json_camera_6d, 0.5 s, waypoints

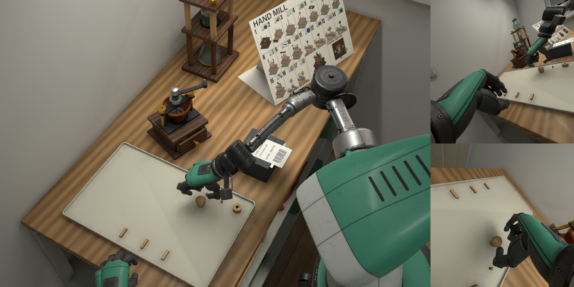R -43 149 1299, 0 62 78, -98 -13 11, 26, tips 16 18 106, 16 75 107, 6 44 74, -10 40 66, -21 39 60. L -194 298 1092, 14 10 99, 21 97 -13, 16, tips 15 -32 124, 21 -62 125, 4 -62 125, -13 -63 122, -28 -65 109. Base. Camera 2004, -1 -63 -78
{"right": {"position": [-0.043, 0.149, 1.299], "rotation": [-0.175, 0.770, -0.614, -0.985, -0.135, 0.112], "gripper": 0.026, "thumb": [0.016, 0.018, 0.106], "index": [0.016, 0.075, 0.107], "middle": [0.006, 0.044, 0.074], "ring": [-0.010, 0.040, 0.066], "little": [-0.021, 0.039, 0.060]}, "left": {"position": [-0.194, 0.298, 1.092], "rotation": [0.969, -0.222, -0.112, 0.207, 0.970, -0.131], "gripper": 0.016, "thumb": [0.015, -0.032, 0.124], "index": [0.021, -0.062, 0.125], "middle": [0.004, -0.062, 0.125], "ring": [-0.013, -0.063, 0.122], "little": [-0.028, -0.065, 0.109]}, "base": [0.000, 0.000, 0.000]}

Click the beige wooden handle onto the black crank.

{"right": {"position": [-0.042, 0.165, 1.317], "rotation": [-0.174, 0.768, -0.617, -0.985, -0.139, 0.104], "gripper": 0.026, "thumb": [0.016, 0.018, 0.106], "index": [0.016, 0.075, 0.107], "middle": [0.006, 0.044, 0.074], "ring": [-0.010, 0.040, 0.066], "little": [-0.021, 0.039, 0.060]}, "left": {"position": [-0.194, 0.298, 1.092], "rotation": [0.969, -0.222, -0.112, 0.207, 0.969, -0.132], "gripper": 0.016, "thumb": [0.015, -0.031, 0.124], "index": [0.021, -0.062, 0.125], "middle": [0.004, -0.063, 0.125], "ring": [-0.013, -0.063, 0.122], "little": [-0.028, -0.064, 0.109]}, "base": [0.000, 0.000, 0.000]}
